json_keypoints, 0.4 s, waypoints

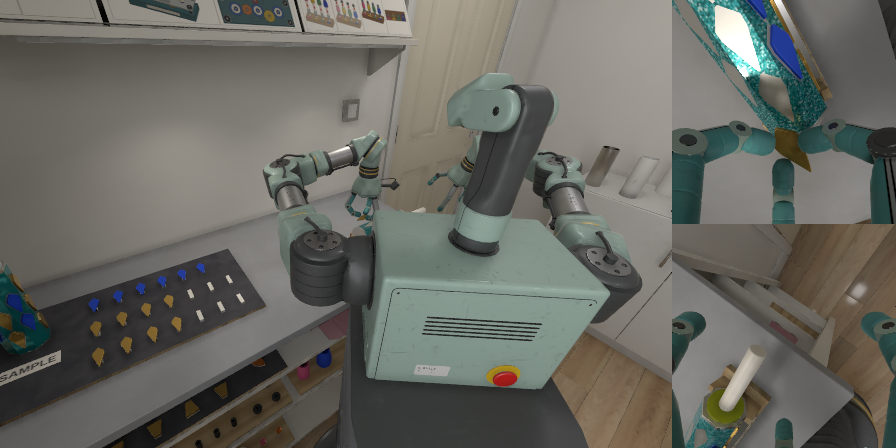R 725 -208 137, 29 25 -93, -72 -59 -38, 138, tips 0 -77 146, 66 38 147, -66 38 147. L 541 108 135, -1 0 -100, -79 -61 1, 20, tips 0 21 133, 15 -8 132, -14 -9 132. Base. Camera -335 196 659, 84 0 -54, 3 -100 5
{"right": {"points": [690.6, -238.1, 247.9, 781.3, -162.1, 166.6, 668.5, -254.9, 107.0], "thumb": [0.0, -77.4, 146.3], "index": [66.5, 38.2, 146.6], "middle": [-66.3, 38.3, 146.6]}, "left": {"points": [541.4, 108.3, 255.3, 524.7, 96.2, 135.4, 556.4, 120.5, 135.2], "thumb": [0.0, 21.0, 132.6], "index": [14.7, -8.0, 132.5], "middle": [-13.7, -8.6, 131.8]}, "base": [0.0, 0.0, 0.000]}

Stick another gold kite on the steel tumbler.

{"right": {"points": [691.2, -238.7, 247.8, 782.6, -163.1, 166.6, 669.4, -256.2, 106.8], "thumb": [0.0, -78.3, 146.9], "index": [66.8, 38.3, 146.5], "middle": [-66.3, 38.8, 147.1]}, "left": {"points": [559.3, 72.4, 240.8, 549.1, 66.3, 120.8, 569.7, 78.6, 120.8], "thumb": [0.0, 13.2, 127.3], "index": [11.4, -1.7, 129.1], "middle": [-12.5, -4.9, 130.2]}, "base": [0.2, 0.0, 0.000]}
